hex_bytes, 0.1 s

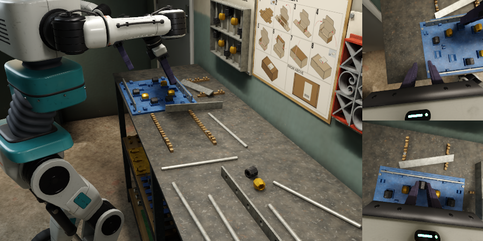R -51 492 1425, 36 93 11, 30 0 -96, 26. L -246 468 1565, 36 93 11, 29 0 -96, 36. Base. Camera 552, -1 43 90, 100 2 0

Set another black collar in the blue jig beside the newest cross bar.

7ED7FE82C7FA80080FFFF800800800800800800B8D800800800
